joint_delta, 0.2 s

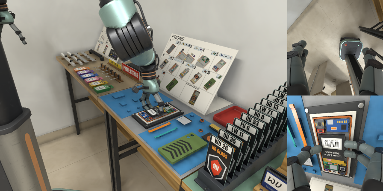R joints -23 28 92 19 -80 -38, 230 -430 800, -19 -15 -97, 73 64 -24, 46, tips 0 -37 132, 12 25 128, -12 25 128. L joints 14 20 102 21 -115 95, 468 333 1027, 0 0 -100, 0 -100 0, 126, tips 0 75 145, 12 -74 147, -12 -74 147. Torso joints 890. Base. Camera -541 -486 1283, 88 11 -46, 12 -99 0

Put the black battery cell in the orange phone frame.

R503495491494502497485t500507498i500499502m500500502 L501498500498498500500 B500500500
